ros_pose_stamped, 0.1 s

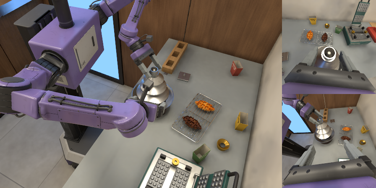R 523 -273 371, 2 79 -61, 100 1 4, 94. L 468 2 269, 70 -30 -64, -40 -92 0, 70. Base. Camera 643 -727 956, -20 63 -75, 95 31 0
right_pose: {position: {x: 0.5229, y: -0.2726, z: 0.3706}, orientation: {x: -0.625, y: -0.644, z: -0.324, w: 0.298}}
right_gripper: {position: 0.0940}
left_pose: {position: {x: 0.4677, y: 0.0021, z: 0.2686}, orientation: {x: 0.888, y: -0.183, z: 0.413, w: 0.086}}
left_gripper: {position: 0.0702}
base: {forward: 0.0000, left: 0.0000, turn_left: 0.000}

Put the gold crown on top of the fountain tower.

right_pose: {position: {x: 0.5227, y: -0.2724, z: 0.3708}, orientation: {x: -0.625, y: -0.645, z: -0.324, w: 0.298}}
left_pose: {position: {x: 0.4511, y: 0.0175, z: 0.2964}, orientation: {x: 0.888, y: -0.182, z: 0.413, w: 0.086}}
